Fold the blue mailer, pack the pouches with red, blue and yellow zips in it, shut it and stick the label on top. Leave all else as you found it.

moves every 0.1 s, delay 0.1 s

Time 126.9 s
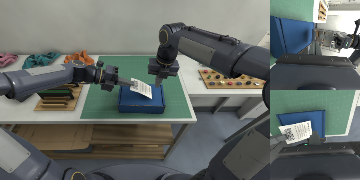C549 R524606346491600500600509497000e566535278 L498604347593537505538407499000e408548282 E500549

hold
hold
hold
R501499500 L499500500
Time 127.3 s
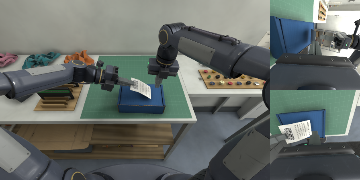C549 R524606346491600500600509497000e566535278 L498604347593537506537407499000e408548283 E500549

L498500500
hold
L500500499
hold
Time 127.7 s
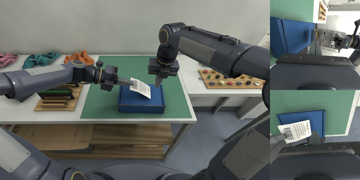C549 R524606347491600500600509497000e566536278 L497604347593537506537407499000e408548283 E500549

hold
R494507499 L501509499
R487514500 L501520499
R484517500 L500525499
R486517499 L500522499
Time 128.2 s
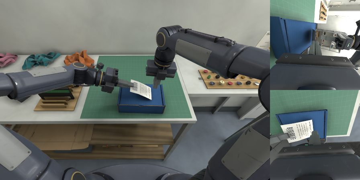C549 R522609347491600500600509497000e565536280 L498608347593537506537407499000e407550285 E500549

R492521499 L500513499
R497526499
R501521499
R501513499
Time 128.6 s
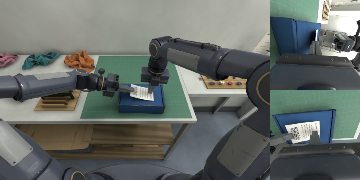C549 R518618347491600500600509497000e562537283 L498615347593537506537407499000e405553288 E500549

R501509499
R501510499500501500500 L500499499500501500514
R501511499
hold
